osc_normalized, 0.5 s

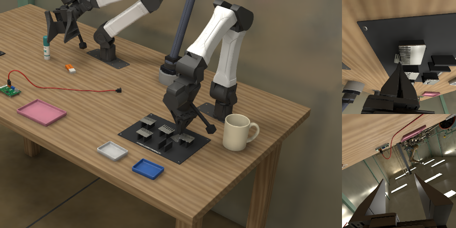R 278 -343 127, 93 34 -15, -30 92 24, 75. L 274 288 22, -6 -39 -92, 99 -17 0, 0. Camera 1492 1276 1031, -65 -55 -52, -67 74 7

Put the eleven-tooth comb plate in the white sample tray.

[0.000, 0.000, 0.000, 0.000, 0.000, 0.000, -1.00, -0.017, -0.003, -0.015, 0.001, -0.078, -0.013, 1.00]
